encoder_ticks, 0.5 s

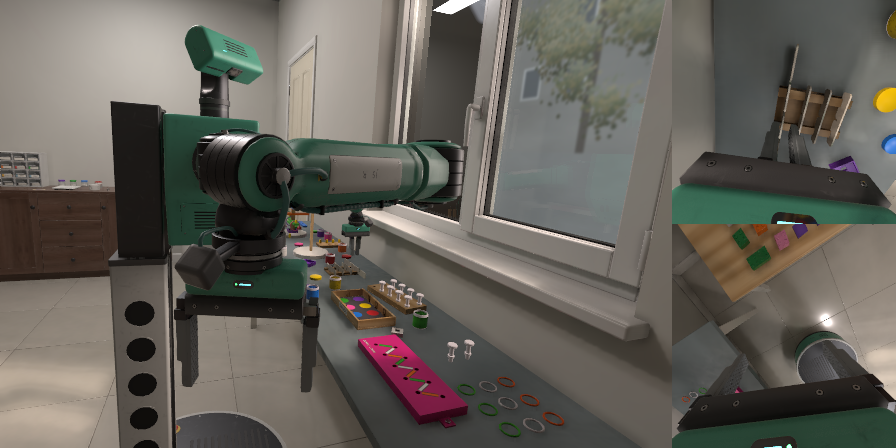R joints 93 34 87 118 88 90 137, 79 -682 263, 1 -1 -100, -95 32 -1, 110. L joints 73 55 -90 87 81 -75 -55, 623 387 83, 1 -1 -100, -100 -4 -1, 14. Torso joints 656. Base. Camera 42 -1041 494, 32 93 -19, 95 -31 6
3105,2432,3043,3393,3050,3072,3602,110,2880,2673,1028,3035,2967,1191,1427,14,656,0,0,2048

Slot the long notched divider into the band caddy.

3105,2432,3043,3393,3050,3072,3602,110,2829,2645,1022,2995,2939,1248,1422,14,656,0,0,2048
